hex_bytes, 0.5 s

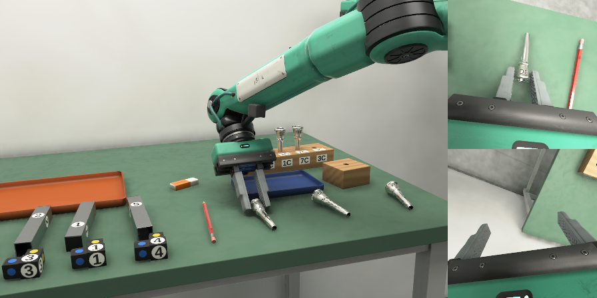R 361 52 1278, -3 100 -2, -69 -4 -72, 110. L 48 302 766, 20 74 -64, -96 0 -29, 26. Camera 319, -1 25 97, 100 3 0

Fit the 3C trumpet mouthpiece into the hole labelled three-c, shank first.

80080080080080080000098D7D561C8127D67EDFF9
